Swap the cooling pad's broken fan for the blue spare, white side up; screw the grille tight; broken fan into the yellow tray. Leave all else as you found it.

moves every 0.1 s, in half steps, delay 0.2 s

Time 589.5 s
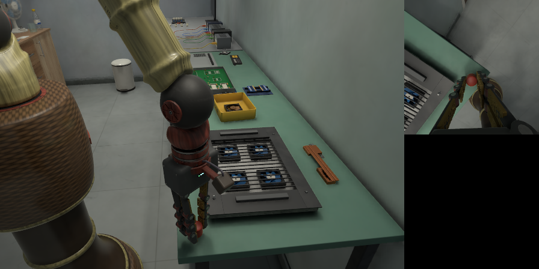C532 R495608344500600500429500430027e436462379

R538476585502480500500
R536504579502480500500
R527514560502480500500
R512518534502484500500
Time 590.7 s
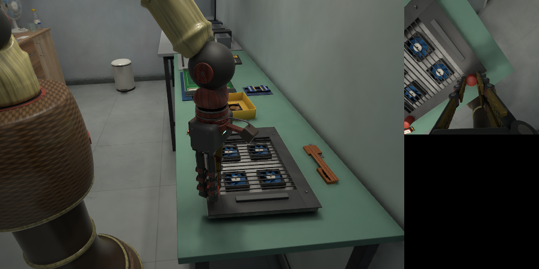C532 R505603364500600500449500414027e440457392

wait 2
R498498502
R500502502
R502504502
R502506502
R500506500
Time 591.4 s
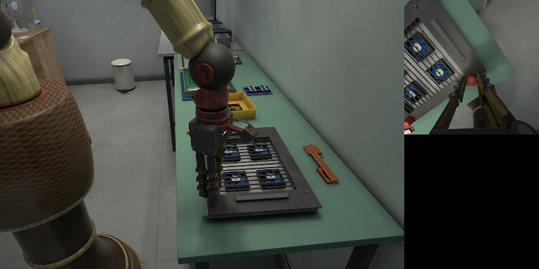C532 R505604365500600500449500414027e440458392

R498506500
R496506500
hold
R498500502
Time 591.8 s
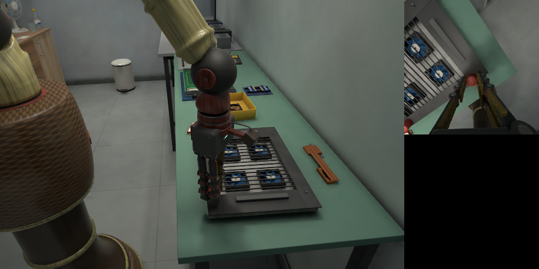C532 R506606365500600500449500414027e441459392

hold
hold
R498500502500550500500
R498500502500600500500
R498500502500618500500
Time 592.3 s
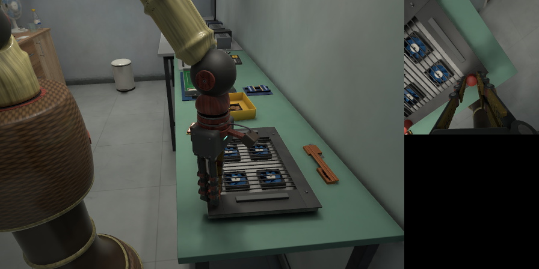C532 R506606365500600500449500414027e441460392

R498500502500620500500
R496500501500620498500
R496500501500620498500
R496500501500620500500
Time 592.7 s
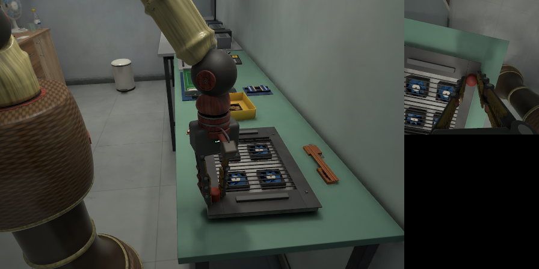C532 R506607365500600500402500478027e441460392

R496500501500620498500
R496500501500620498500
R496500501500620498500
R496500501500620498500
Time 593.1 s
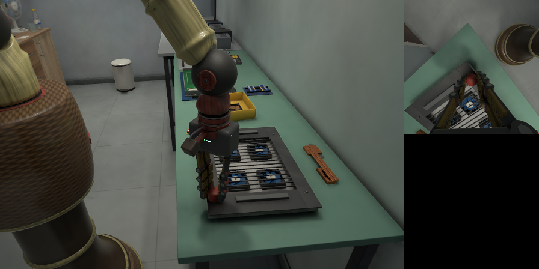C532 R506607365500600500422500563027e441460392

R496500501500622498500
R496500501500622498500
R496500501500620500500
R496500501500620500500
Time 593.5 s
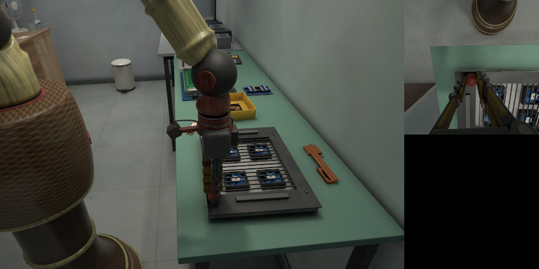C532 R506607364500600500501500600027e441460391

R496500501500620498500
R496500501500620498500
R496500503500622500500
R496498503500622500500
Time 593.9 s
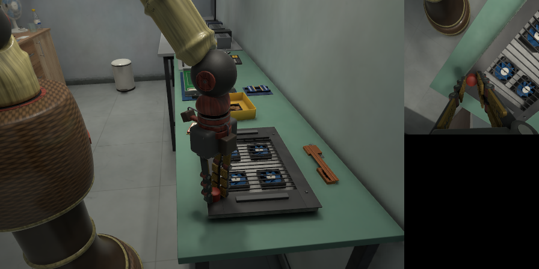C532 R506607364500600500579500562027e441460391

R496498503500620500500
R498498502500620500500
R498498502500620498500
R498498502500620498500
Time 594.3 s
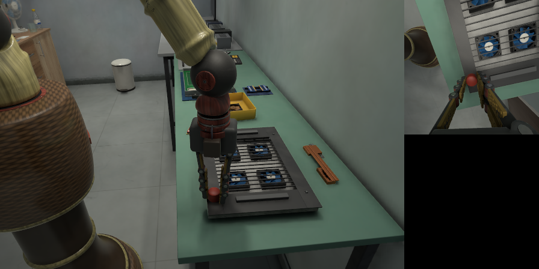C532 R506607364500600500597500476027e441460392

R498498502500618500500
R498498502500618500500
R498498502500614498510
R498498502500584498509
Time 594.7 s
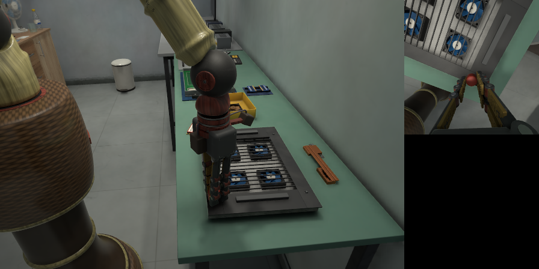C532 R506607364500600500542500409027e441460391

R498498502500548500500
hold
R498498502500494500500
R496496500500448500500
